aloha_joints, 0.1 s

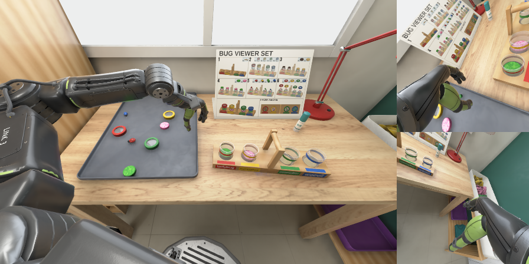R joints -36 58 99 132 94 -115 16, 194 -467 919, 0 0 -100, 99 -14 0, 96, tips 15 -12 123, 21 106 124, 4 106 125, -13 107 122, -28 104 102. L joints 98 58 -89 119 73 -65 42, 472 175 834, 1 -1 -100, -92 40 -1, 52, tips 15 -13 125, 23 -81 125, 7 -80 125, -10 -41 65, -22 -40 58. Torso joints 219. Base. Head 20 45. Camera 96 27 1191, 67 24 -71, 34 -94 0
[1.711, 1.013, -1.560, 2.073, 1.279, -1.136, 0.737, 0.54, 0.015, -0.013, 0.125, 0.023, -0.081, 0.125, 0.007, -0.080, 0.125, -0.010, -0.041, 0.065, -0.022, -0.040, 0.058, -0.629, 1.018, 1.735, 2.298, 1.648, -2.001, 0.275, 1.00, 0.015, -0.012, 0.123, 0.021, 0.106, 0.124, 0.004, 0.106, 0.125, -0.013, 0.107, 0.122, -0.028, 0.104, 0.102, 0.219, 0.000, 0.000, 0.000, 0.348, 0.783]

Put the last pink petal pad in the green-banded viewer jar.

[1.680, 1.160, -1.574, 2.003, 1.366, -1.048, 0.480, 0.54, 0.015, -0.013, 0.125, 0.023, -0.081, 0.125, 0.007, -0.081, 0.125, -0.010, -0.040, 0.066, -0.022, -0.040, 0.059, -0.630, 1.012, 1.731, 2.302, 1.644, -1.998, 0.272, 1.00, 0.015, -0.012, 0.123, 0.021, 0.106, 0.124, 0.004, 0.106, 0.125, -0.013, 0.107, 0.122, -0.028, 0.104, 0.102, 0.221, 0.000, 0.000, 0.000, 0.347, 0.784]
